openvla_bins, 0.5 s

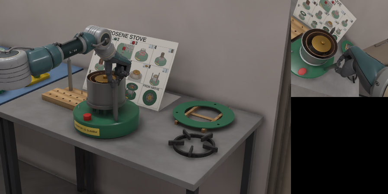R -107 -50 1654, -1 92 39, 60 -31 74, 6, tips 15 31 124, 16 59 125, 7 45 62, -10 42 56, -22 41 51. Base. Camera 840, 1 -91 -40

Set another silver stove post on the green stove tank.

128 129 128 128 128 128 0 128 124 129 127 132 130 128 128 129 128 128 128 128 128 129 128 128 128
